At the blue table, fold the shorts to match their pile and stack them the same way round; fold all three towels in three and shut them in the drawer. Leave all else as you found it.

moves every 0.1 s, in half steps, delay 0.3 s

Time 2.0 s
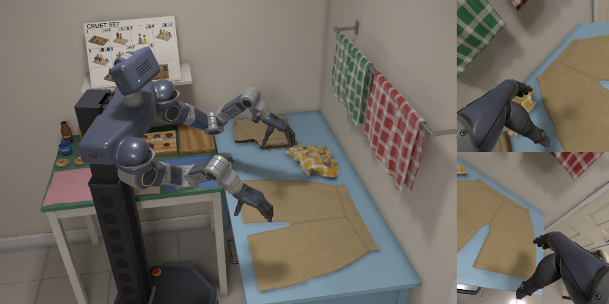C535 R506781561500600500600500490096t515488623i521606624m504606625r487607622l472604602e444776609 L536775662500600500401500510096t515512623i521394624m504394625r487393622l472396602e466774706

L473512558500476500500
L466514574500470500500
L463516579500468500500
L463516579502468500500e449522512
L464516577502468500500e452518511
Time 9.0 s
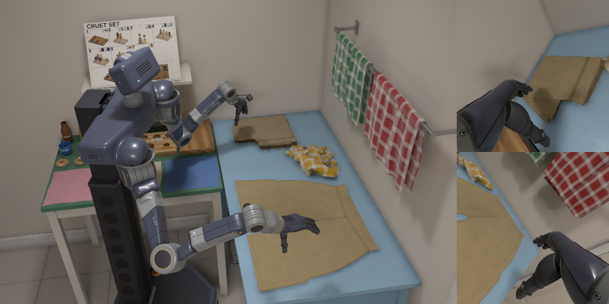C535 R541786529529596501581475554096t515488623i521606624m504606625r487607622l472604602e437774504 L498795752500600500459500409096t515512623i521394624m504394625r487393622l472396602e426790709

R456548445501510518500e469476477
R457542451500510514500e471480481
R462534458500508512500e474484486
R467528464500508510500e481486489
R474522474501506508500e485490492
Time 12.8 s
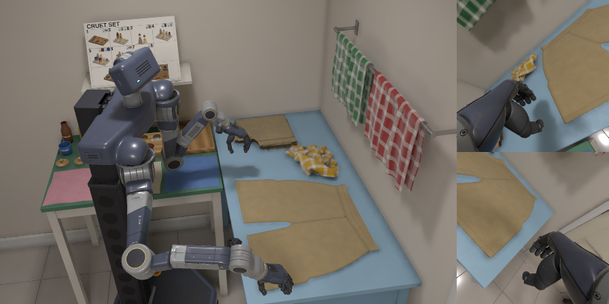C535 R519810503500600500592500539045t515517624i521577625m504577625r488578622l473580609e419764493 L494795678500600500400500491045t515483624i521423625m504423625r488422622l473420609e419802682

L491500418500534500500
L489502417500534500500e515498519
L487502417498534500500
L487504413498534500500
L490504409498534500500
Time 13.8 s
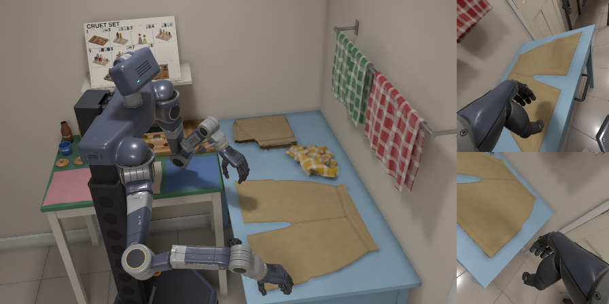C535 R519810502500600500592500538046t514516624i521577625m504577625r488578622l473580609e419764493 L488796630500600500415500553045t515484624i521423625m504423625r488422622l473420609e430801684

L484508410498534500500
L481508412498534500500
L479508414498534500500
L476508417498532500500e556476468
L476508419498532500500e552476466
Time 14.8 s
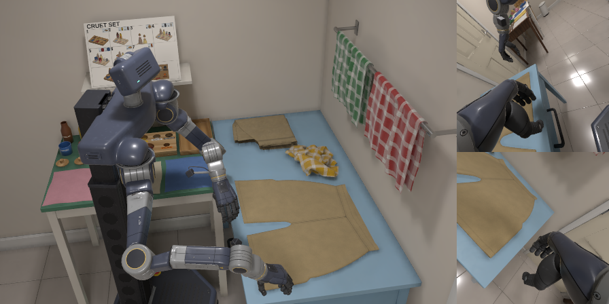C535 R519810502500600500592500538046t514516624i521577625m504577625r488578622l473580609e419764493 L477802581500600501465499594046t515484624i521423625m504423625r488422622l473420609e465790674

L450508442498524500500
L444510443498524500500
L438510444498524500500
L432510445498522500500e508484447
L425510446498522502500
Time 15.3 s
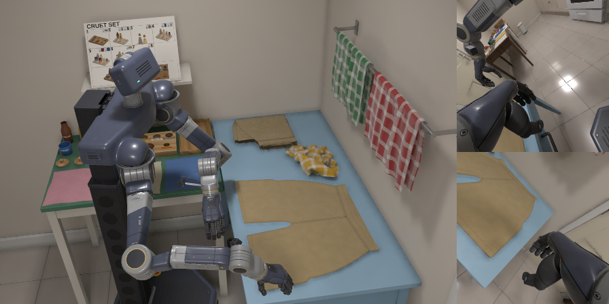C535 R519810502500600500592500538046t514516624i521577625m504577625r488578622l473580609e419764493 L465804563500600501491499600046t515484624i521423625m504423625r488422622l473420609e472785661

L421510447498524500500
L419510449498524500500
L414512452500522500500
L416512456500522500500
L430508467498518500500
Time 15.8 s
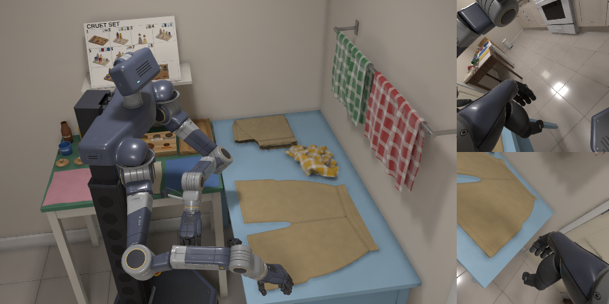C535 R519810502500600500592500538046t514516624i521577625m504577625r488578622l473580609e419764493 L445808548501600500514500599046t515484624i521423625m504423625r488422622l473420609e473781645

L453504478498512502500
L477502492
L492500499
L498498502
hold
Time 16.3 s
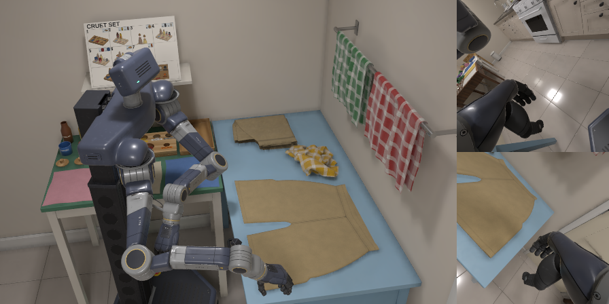C535 R519810502500600500592500538046t514516624i521577625m504577625r488578622l473580609e419764493 L427810538500600501530499595046t515484624i521423625m504423625r488422622l473420609e468778631

hold
hold
L499500506
hold
L499500504
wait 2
B501499503
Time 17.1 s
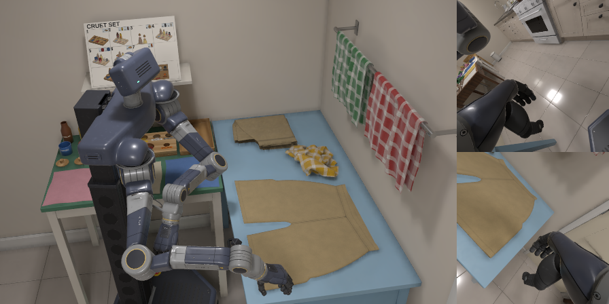C535 R519810502500600500592500538046t514516624i521577625m504577625r488578622l473580609e419764493 L427810538500600500530500596046t515484624i521423625m504423625r488422622l473420609e468779631

B504495511
B509488523
B514482535
B518478546
B522474555
B525470563
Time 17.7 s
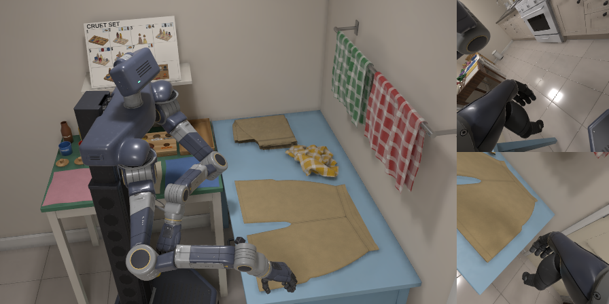C535 R524810505501600500591499542046t514516624i521577625m504577625r488578622l473580609e425764491 L431810537500600500526500597046t515484624i521423625m504423625r488422622l473420609e469779631

B527467569
B529466573
B531465575
B531465576
B529466574
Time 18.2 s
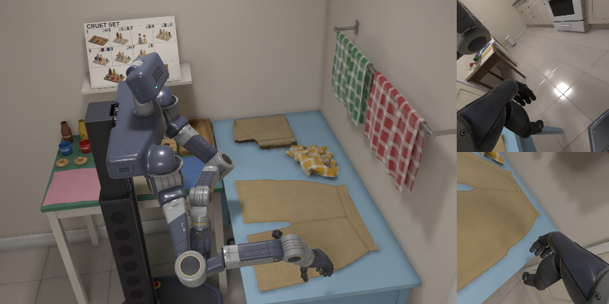C535 R558810519500600500580500561046t514516624i521577625m504577625r488578622l473580609e463764485 L459810530500600500504500600046t515484624i521423625m504423625r488422622l473420609e475779630

B527468569
B525470563
B522473556
B518478547
B514483536
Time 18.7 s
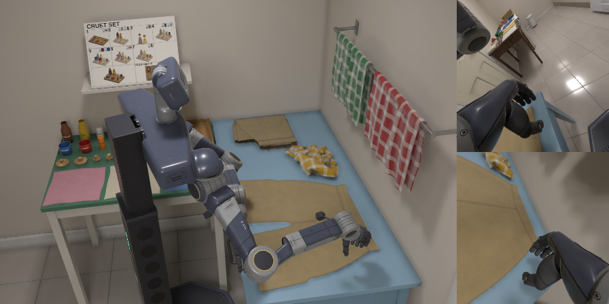C535 R596810552500600500557500582046t514516624i521577625m504577625r488578622l473580609e520764491 L499810533500600500474500597046t515484624i521423625m504423625r488422622l473420609e485779633

B510488524
B505494512
hold
hold
hold
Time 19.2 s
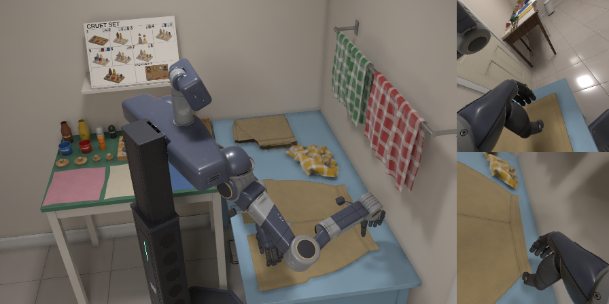C535 R611810571500600500545500589046t514516624i521577625m504577625r488578622l473580609e541764498 L517810538500600500460500592046t515484624i521423625m504423625r488422622l473420609e488779635

hold
hold
hold
hold
hold
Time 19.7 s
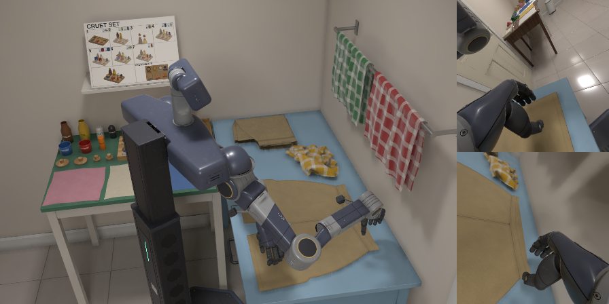C535 R610810571500600500545500589046t514516624i521577625m504577625r488578622l473580609e540764499 L517810538500600500460500592046t515484624i521423625m504423625r488422622l473420609e488779635

R504508503500498500500 L495508491500504500500
R511520506500494500500 L495520479500508500500
R515532508500490500500 L494530471500510500500
R515540508500488500500 L495538469500514500500
R511544506500488498500 L495544477498514498500
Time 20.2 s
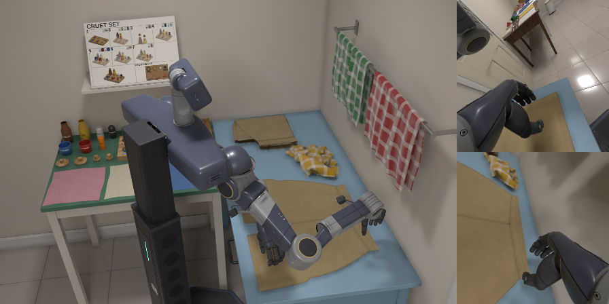C535 R611811571500600500544500590046t514516624i521577625m504577625r488578622l473580609e541764499 L517811537500600500461500592046t515484624i521423625m504423625r488422622l473420609e488779634

R508544503500490498500 L494546485498514498500
R501544504498494500500 L495548493
R498544502e502510514 L496546497
R498536500 L496538501
R498524500 L498526502
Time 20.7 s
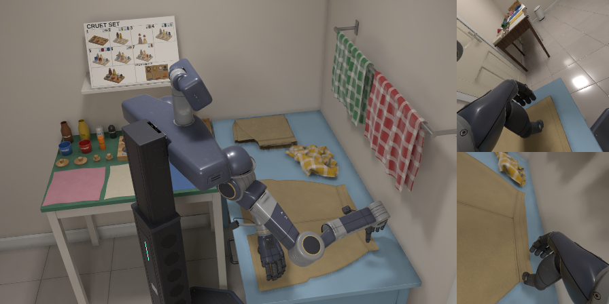C535 R615823573500600501535500594046t514516624i521577625m504577625r488578622l473580609e544768506 L516822530500600500473500596046t515484624i521423625m504423625r488422622l473420609e487780629

L498514500500500500500
hold
R496498499
hold
hold
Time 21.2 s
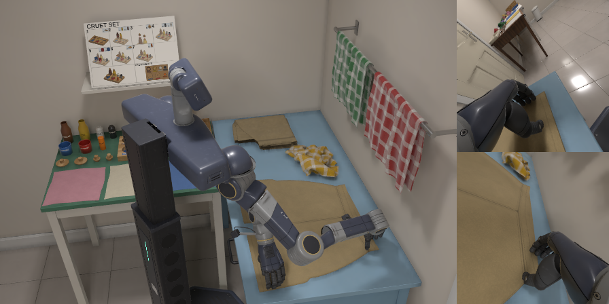C535 R615831573500600500534500594046t514516624i521577625m504577625r488578622l473580609e543770508 L516831530500600500474500597046t515484624i521423625m504423625r488422622l473420609e485782629

R498498502 L498498502
R498500502 L498500502
R498502502 L498504502
R498504500 L498506500
R498506500 L498506500
R498506500i500501500 L498506500
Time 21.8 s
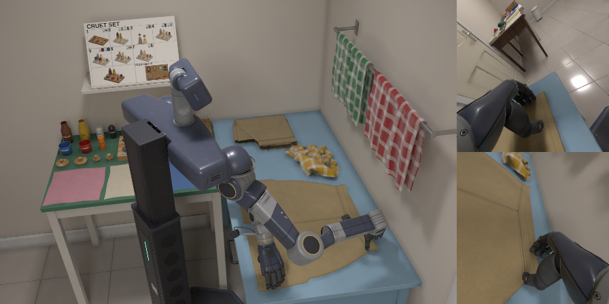C535 R615831573500600500534500594046t514516624i521577625m504577625r488578622l473580609e543771508 L516831530500600500474500597046t515484624i521423625m504423625r488422622l473420609e485782629

R498506500t501500501m500501501 Lt501499501m500499501
R498506500500500500500 L498506502i500499500
Rt501501501m500502501 Lm500498501
R496506499i500502501
hold
hold
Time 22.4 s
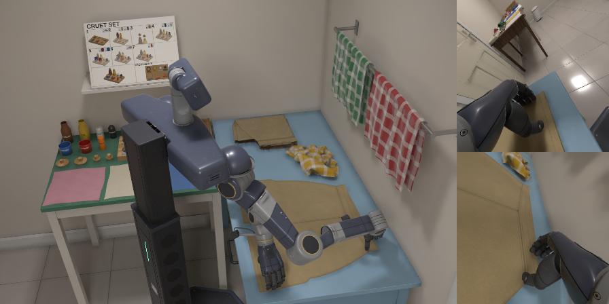C535 R615832573500600500534500594046t515516624i521576625m504576625r488578622l473580609e543771509 L516832530500600500474500597046t515484624i521423625m504424625r488422622l473420609e484782628

R498504502t500506499i500495500m500496500r500495500l500495500 L497506504t500494500i500504500m500505500r500505500l500505500
R499502506i500494500m500495500 L497504506
R499502506i500494500m500495500r500495500l500495500 L497502508i500504500m500505500r500505500l500505500
R499502506t500504500i500494500m500495500r500495500l500495500 L495504507t500495500i500504500m500505500r500505500l500505500
R499502506t500504500i500494500m500495500r500495500l500495500 L495504507t500495500i500504500m500505500r500505500l500505500
R499502504i500494500m500495500r500495500l500495500 L495504507t500495500i500504500m500505500r500505500l500505500
R499502504t500505500i500493500m500495500r500495500l500495500 L495504507t500495500i500504500m500505500r500505500l500505500
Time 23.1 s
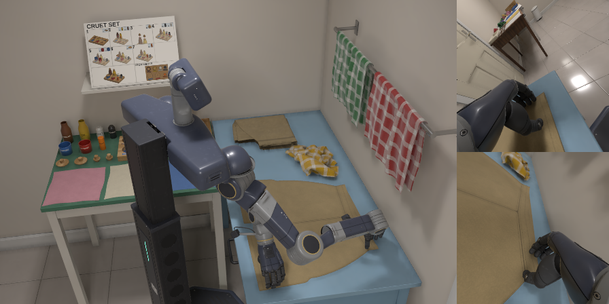C535 R615832574500600500534500594037t515520624i521572626m504572625r488573622l473575609e544771509 L516832531500600500474500597038t515480625i521427625m504428625r488427622l472425609e484783629

R499502506i500493499m500495500r500495500l500495500 L495504507t500494500i500504500m500505500r500505500l500505500
R499504506t499505500i500492499m500495500r500495500l500495500 L495504507t501494500i500504500m500505500r500505500l500505500
R501504504t499506500i500493500m500495500r500495500l500495500 L495504507t501494500i500504501m500505500r500505500l500505500
R501502504t499507500m500495500r500495500l500495500 L495504507t501494500i500504501m500505500r500505500l500505500
R501504504t499508499i500493499m500495500r500495500l500495500 L495504505t500494500i500505500m500506500r500505500l500505500
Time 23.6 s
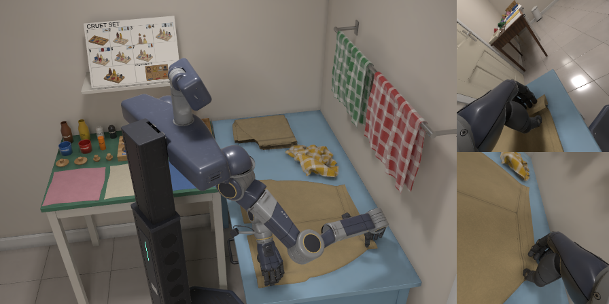C535 R616832575500600500534500594026t516523625i521564626m504565625r488565622l472567609e544771510 L515832532500600500474500597024t514473625i521433625m504435625r488435622l472433609e483783631

R501504504t499509499i500492499m500495500r500494500l500495500 L497504506t501494499i500507499m500506499r500506500l500506500
R501504504t499504499m500495500r500494500l500495500 L497504508t501493499i500507499m500506499r500506500l500506500
R501504506i500494499m500495500r500494500l500495500 L495504507t501493500i500506500m500506500r500506500l501506500
Ri500494499m500495500r500494500l500495500 L495504507t501496500i500506500r500506500l501506500
R500502502i500495499m500495500r500494500l500495500 L495504505t502500499i500507499m500506499r500506499l500506500
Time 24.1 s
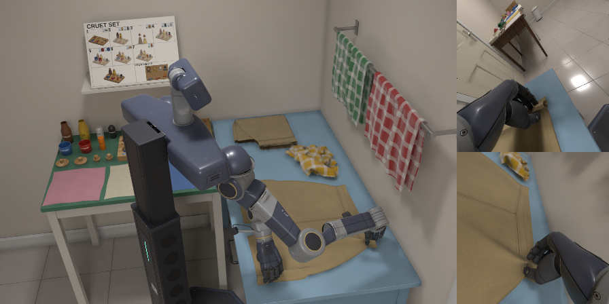C535 R616832577500600500534500594014t516528625i521556626m504557625r488557622l472559609e545771511 L515832534500600500474500597010t514466625i521440626m504442626r488442622l472442609e483784632

Ri500495499m500495500l501495500 Li500508499m500507499r500506499
Rt499511498m500498499 Li500507498m500507499
Rt501526493i499490496m500495497 Lt502496500i500505499m500503500
Rt503538485i498483492m501491495l500499500 Lt503481495i499507497m501503498
Rt504541481i497480490m501490495 Lt505467487i498514493m501507495
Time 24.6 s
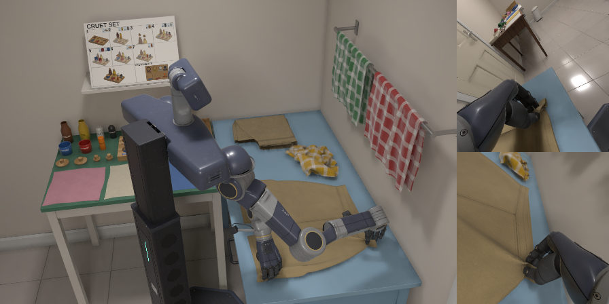C535 R617832578500600500534500594006t516527625i521548625m504549626r488548622l472550609e546770512 L515832535500600500474500597003t513467625i521449626m504450626r487452622l472451610e482785633

Rm501489494 Lt507458479i498520490m501511493
hold
Rt504540480i498479489m501488494
hold
hold
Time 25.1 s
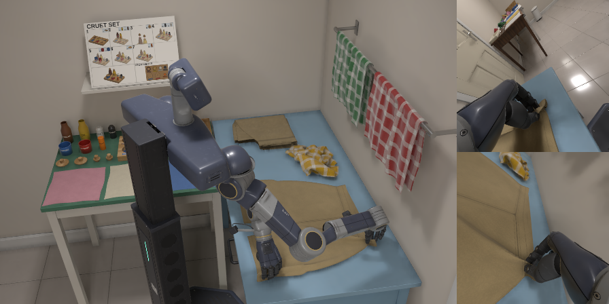C535 R617832578500600500534500594002t516532625i521547625m504549625r488547622l472549609e546770512 L515832535500600500474500597000t513465625i521450625m505450626r487452622l472451609e482785633

Rt504540480m502488494
R498502502 L496502501
R497496504 L495492507e505496509
R497488508 L494480513498500500500
R496480512500500498500 L495464519496498499500
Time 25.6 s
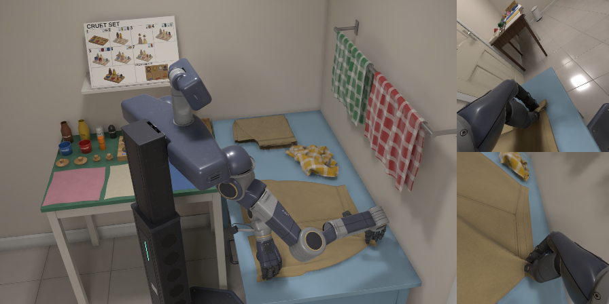C535 R617832578500600500534500594001t516532625i521548625m504549626r488547622l472549609e546770512 L515832535500600500474500597000t513464625i520450625m507450626r487452622l472451609e482785633

R496472514 L494456525
R494470515498498498500e509484495 L493452529498498500500
R496470515498498498500e510482498 L493454531496498499500m498512494
R495472517500500498500 L493456533496498497500
R495472519500500498500 L493458533498498498500
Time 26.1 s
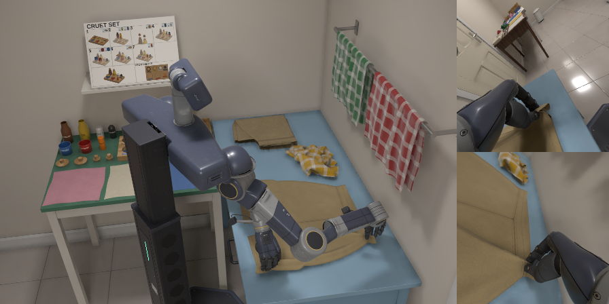C535 R616827580501600500534500594001t517532625i521548625m505549626r488547622l472549609e546770512 L514824540501600498473502596000t513464625i520450625m507450626r487452622l472451609e482785638

R495474519 L490458535498498500500
R495474519498500498500 L490458535496498499500
R495474521499500496500 L492460535496498499500
R493474521 L492460537496498499500
R493474521 L492460537496498499500e493494529
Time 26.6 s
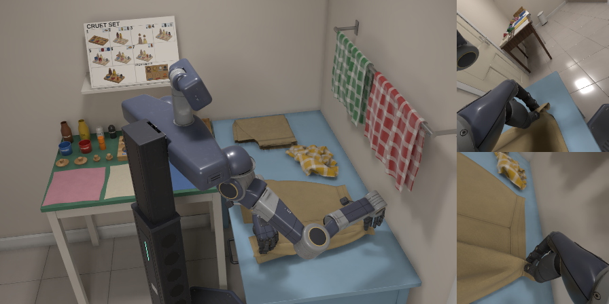C535 R616820586503600499534500594001t517532625i521548625m505549626r488547622l472549609e549766511 L513811550502600494471507595000t513464625i520450625m508450626r487452622l472451609e479785647

R495476519500498498500 L492460537496498499500
R495476521499498496500 L492462539496498499500
R495476521 L492464541496498499500
R494478523 L489466543496498497500
R492478523500500498500e513484508 L489466543496496497500
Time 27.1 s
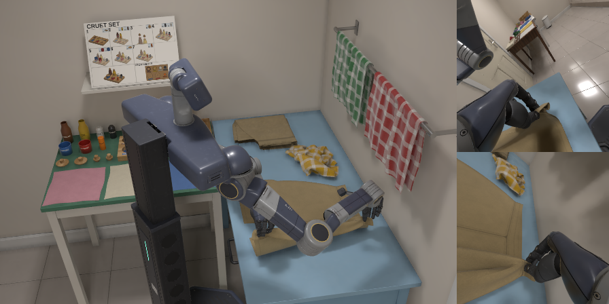C535 R615814591505600499533500594001t517532625i521548625m505549626r488547622l472549609e551763512 L511801559503599490469511594000t513464625i520450625m508450626r487452622l472451609e476785653

R492478523499500496500 L491466543496496499500
R494478523 L491468543496498499500
R494480525498498498500 L491470545496498499500
R494482525 L491472545496498499500
R495486521500500498500 L492478535496498497500
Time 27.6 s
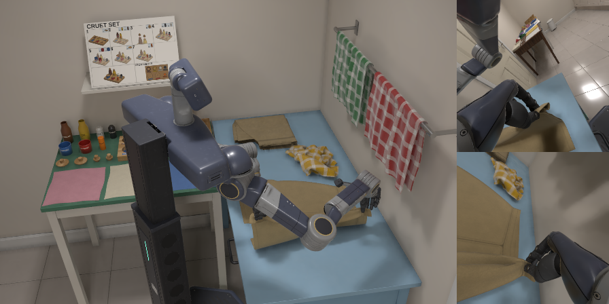C535 R614808597507600498533500594001t517532625i521548625m505549626r488547622l472549609e553760514 L510791571505599486466515593000t513464625i520450625m508450626r487452622l472451609e471786660

R496490514500500498500 L494486523
R497492506 L496492512
hold
hold
hold
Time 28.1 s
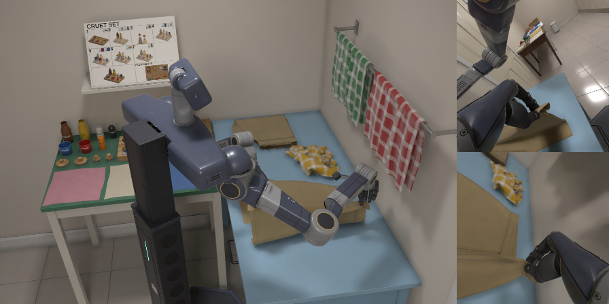C535 R613805603508600497532500595001t517532625i521548625m505549626r488547622l472549609e556758517 L509786580507598483465519592000t513464625i520450625m508450626r487452622l472451609e465787665

hold
R496498501
hold
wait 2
R498498500
hold
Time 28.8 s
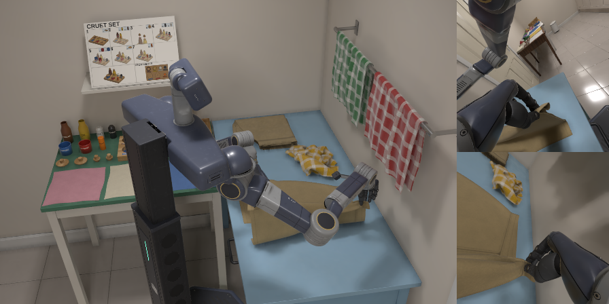C535 R613805603508600497532500595001t517532625i521548625m505549626r488547622l472549609e556758517 L509786580507598483465518592000t513464625i520450625m508450626r487452622l472451609e465787665

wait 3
L495496503
R497494508 L494488513498498500500
R496490514500500498500 L494480525496498499500
R495486521 L492470539496498497500
R492486527498500498500 L490464549494496497500
R491488529499498496500 L490468553494496499500
R493490529 L487472555494496499500e468498523
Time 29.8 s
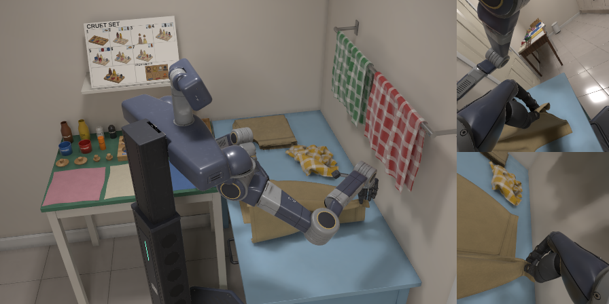C535 R613804604509600497532500595001t517532625i521548625m505549626r488547622l472549609e556757518 L508783584507598481464520591000t513464625i520450625m508450626r487452622l472451609e464787667

R493492531498500498500 L487480555494496497500
R493494531499500496500 L489486557494498497500
R493498533 L489492559494498497500
R493500533499500496500e510490524 L488494561494496497500
R493500533499500494500 L488496561496496499500
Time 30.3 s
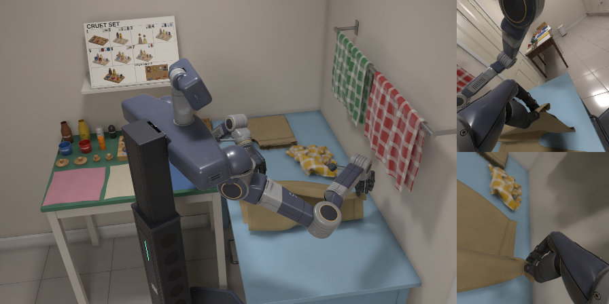C535 R612801613511599496532500595001t517532625i521548625m505549626r488547622l472549609e559755523 L506775599511596476462526588000t513464625i520450625m508450626r487451622l472451609e455787672

R493502533499498494500 L488496563496496499500
R493504533499498496500 L488498561494496497500
R493504533499500496500 L487502559494496497500
R495506532 L487508557494496497500
R495512530501498496500 L489518555496496497500
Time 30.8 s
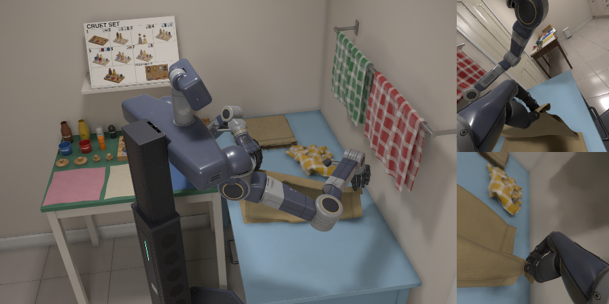C535 R611802623516599495531500595001t517532625i521548625m505549626r488547622l472549609e561754531 L504774618514594470459533585000t513464625i520450625m508450626r487451623l472451609e441792671

R493516529 L489528555496496497500
R493518529498500498500 L488534553496496499500
R494520527499500496500 L488538551496498499500
R494520525 L490540549496498497500
R497520522499498496500e500500524 L491540545496496497500e477508476
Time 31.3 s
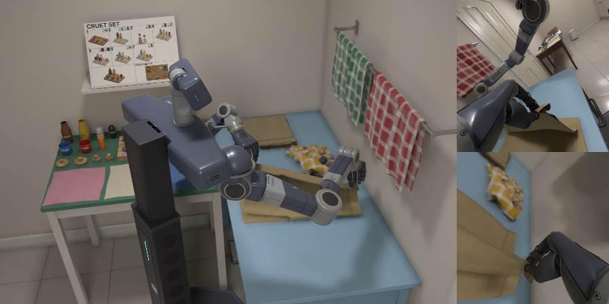C535 R609806632518598494531500595001t517532625i521548625m505549626r488547622l472549609e562755538 L502780633518592466457538582000t513464625i520450625m508450626r487450623l472451609e431797664

R497518520 L491540543496496497500
R497518520 L492542541496496497500
R495520517500500498500 L492546539496496497500e477502492
R496520515501500496500 L492550539e478498499
R498520516499498496500 L490550537498496500500e487502492
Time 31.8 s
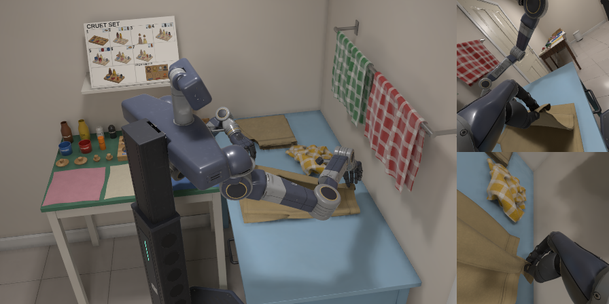C535 R608811639520598493530500596001t517532625i521548625m505549626r488547622l472549609e562756545 L500791645522590462456544578000t513464625i520450625m508450626r487450623l472451609e426800657

R498520514 L493550533496496499500
R498520512501500496500 L493552531498498498500r502508496
R498522512 L493554529498498498500
R498522510 L494554525
R499522508498500498500 L494556525498498500500
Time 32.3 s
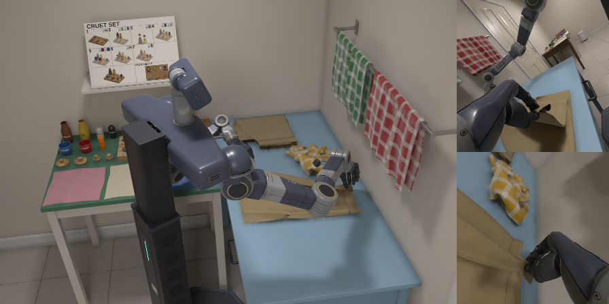C535 R608817644523597493529500596001t517532625i521548625m505549626r488547622l472549609e561758550 L499805655525588459455548575000t513464625i520450625m508450626r487450623l472451609e422800654

R499522508 L494554523498496500500
R499518506 L495544517
R500512502 L496532510
R500506498500500498500 L497516504
R501502496
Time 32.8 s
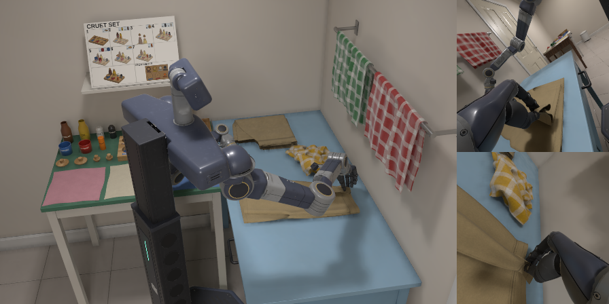C535 R607823647524597492529500596001t517532625i521548625m505549626r488547622l472549609e559760554 L498820661527586457454551573000t513464625i520450625m508450626r487451622l472451609e422801653

hold
hold
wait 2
R501492492 L499480492
R502486488 L501460482504502503500
R502478484 L502444472507502505500e497496508
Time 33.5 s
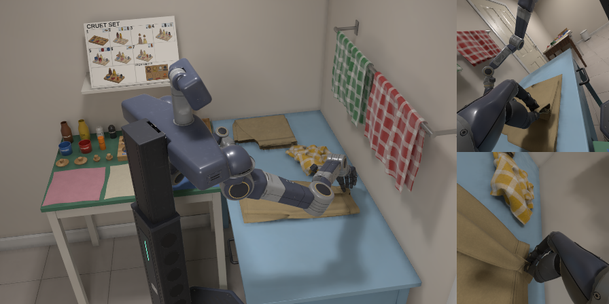C535 R607824647525597492529500596001t517532625i521548625m505549626r488547622l472549609e559761554 L498822662527586457454550573000t513464625i520450625m508450626r487451622l472451609e422801652

R503476480500500502500 L504432462507504505500
R503474478 L507426457507504505500
R503474478e507486479 L507428455507504505500
R503472478502500502500 L507432453507504505500
R504472476 L508432451508504503500
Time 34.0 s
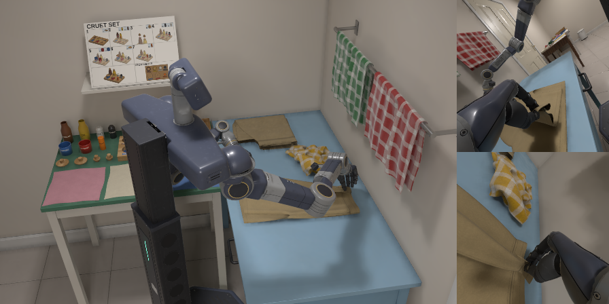C535 R607820644524597492529500596001t517532625i521548625m505549626r488547622l472549609e560759550 L499809655523589461455546577000t513464625i520450625m508450626r487452622l472451609e423800654

R502472474 L508432447508504503500
R502470474500500502500 L509434443507504505500
R502470474501502504500 L509436441506504503500
R502472472 L510438439506504503500
R501472468 L510442437508504503500e540466555
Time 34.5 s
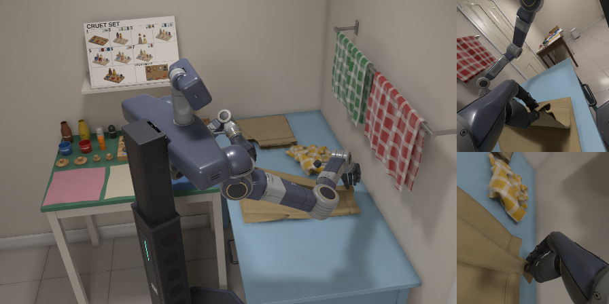C535 R608814639523597493529500596001t517532625i521548625m505549626r488547622l472549609e561757545 L501792644519592466457539581000t513464625i520450625m508450626r487453622l472451609e426798660

R501472468500500502500 L511446433508506503500e548462554
R501474466501500504500 L509450429508506503500e561460548
R502476464501500504500 L509454427508506503500e572456542
R500478462501500504500 L510460423510506504500e582452535
R500480460501500504500 L510464423510504504500e585448523
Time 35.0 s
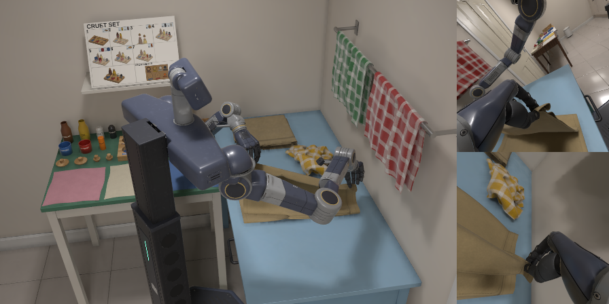C535 R609806632521598493530500595001t517532625i521548625m505549626r488547622l472549609e562755538 L504777628513595472459531586000t513464625i520450625m508450626r487453621l472451609e436790674

R501484466 L508472436508504503500e573458511
R499488478500500502500 L503482454e550470502
R498494490 L500490474502500500500
hold
hold
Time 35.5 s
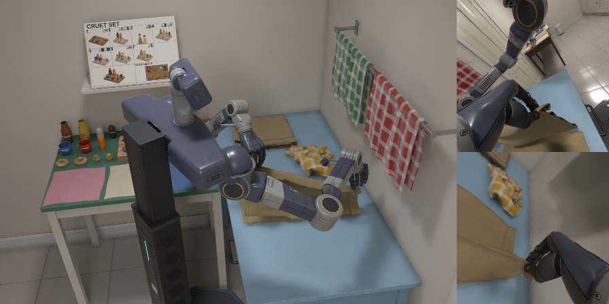C535 R610801622518598495530499595001t517532625i521548625m505549626r488547622l472549609e561754529 L507767610508598480463521590000t513464625i520450625m508450626r488454621l472451609e457778682

hold
L498498500
hold
hold
hold
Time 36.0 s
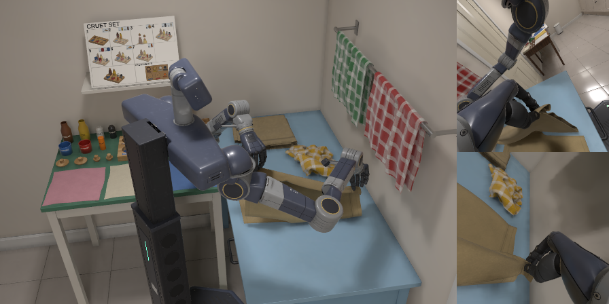C535 R610800620517598495531500595001t517532625i521548625m505549626r488547622l472549609e561754528 L507766606508598481463521591000t513464625i520450625m508450626r488454621l472451609e460775682

hold
hold
hold
hold
hold
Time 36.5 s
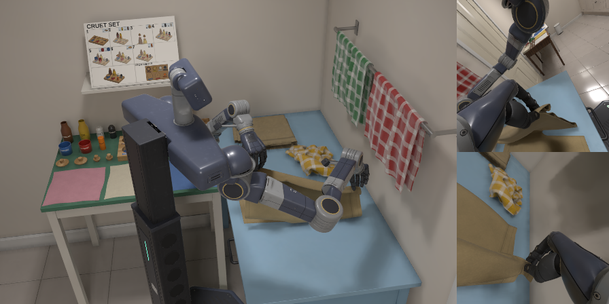C535 R610800620517598495531500595001t517532625i521548625m505549626r488547622l472549609e561754528 L507766606508598481463521591000t513464625i520450625m508450626r488454621l472451609e460775682

hold
hold
hold
hold
hold
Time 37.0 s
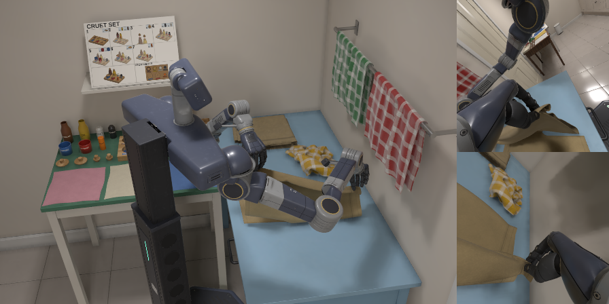C535 R610800620517598495531500595001t517532625i521548625m505549626r488547622l472549609e561754528 L507766606508598481463521591000t513464625i520450625m508450626r488454621l472451609e460775682

hold
hold
hold
hold
hold
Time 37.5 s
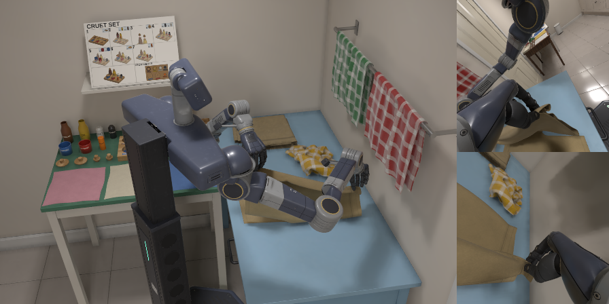C535 R610800620517598495531500595001t517532625i521548625m505549626r488547622l472549609e561754528 L507766606508598481463521591000t513464625i520450625m508450626r488454621l472451609e460775682

hold
hold
hold
hold
hold
